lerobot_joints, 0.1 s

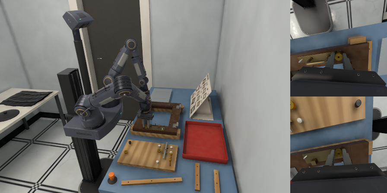R joints -3 59 30 107 -65 50 -5, 398 -7 93, 0 0 -100, -99 11 0, 24. L joints 4 29 -22 131 -32 16 -7, 314 304 94, 1 0 -100, 26 97 0, 24. Torso joints 593. Base. Camera 705 -1111 907, -24 86 -45, 97 24 -5
{"right_j1.pos": -3.5, "right_j2.pos": 58.7, "right_j3.pos": 30.5, "right_j4.pos": 107.1, "right_j5.pos": -64.8, "right_j6.pos": 50.3, "right_j7.pos": -4.7, "right_grip.pos": 22, "left_j1.pos": 3.9, "left_j2.pos": 29.0, "left_j3.pos": -21.5, "left_j4.pos": 130.9, "left_j5.pos": -31.5, "left_j6.pos": 15.8, "left_j7.pos": -7.1, "left_grip.pos": 22, "t1.pos": 592.6, "forward.pos": 0.0, "left.pos": 0.0, "turn_left.pos": 0.0}

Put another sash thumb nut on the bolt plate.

{"right_j1.pos": -5.0, "right_j2.pos": 58.1, "right_j3.pos": 28.6, "right_j4.pos": 106.8, "right_j5.pos": -62.6, "right_j6.pos": 49.3, "right_j7.pos": 5.4, "right_grip.pos": 16, "left_j1.pos": 6.6, "left_j2.pos": 28.6, "left_j3.pos": -18.6, "left_j4.pos": 130.8, "left_j5.pos": -35.6, "left_j6.pos": 16.6, "left_j7.pos": -14.9, "left_grip.pos": 11, "t1.pos": 592.5, "forward.pos": 0.0, "left.pos": -0.2, "turn_left.pos": 0.0}
